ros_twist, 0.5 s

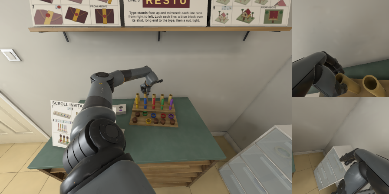R 544 -204 431, 0 0 -100, 100 0 0, 96, tips 17 -13 122, 29 106 123, 6 107 125, -18 107 121. L 546 630 134, -1 0 -100, -12 -99 0, 23, tips 16 -28 123, 25 -67 124, 6 -68 125, -13 -40 63. Base. Head 52 37. Camera 104 69 636, 49 63 -60, 79 -62 0

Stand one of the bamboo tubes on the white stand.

right_twist: {linear: {x: 0.000, y: 0.000, z: 0.000}, angular: {x: 0.00, y: 0.00, z: 0.00}}
right_gripper: {position: 0.096}
right_thumb: {thumb_x: 0.000, thumb_y: 0.000, thumb_z: 0.000}
right_index: {index_x: 0.000, index_y: 0.000, index_z: 0.000}
right_middle: {middle_x: 0.000, middle_y: 0.000, middle_z: 0.000}
right_ring: {ring_x: 0.000, ring_y: 0.000, ring_z: 0.000}
left_twist: {linear: {x: -0.017, y: 0.006, z: 0.206}, angular: {x: -0.01, y: 0.00, z: 0.03}}
left_gripper: {position: 0.008}
left_thumb: {thumb_x: 0.004, thumb_y: -0.011, thumb_z: -0.007}
left_index: {index_x: 0.000, index_y: 0.006, index_z: -0.003}
left_middle: {middle_x: 0.000, middle_y: 0.008, middle_z: -0.004}
left_ring: {ring_x: 0.000, ring_y: -0.001, ring_z: -0.007}
cmd_vel: {linear: {x: 0.000, y: 0.000}, angular: {z: 0.000}}
head: {pan: 0.00, tilt: 0.00}
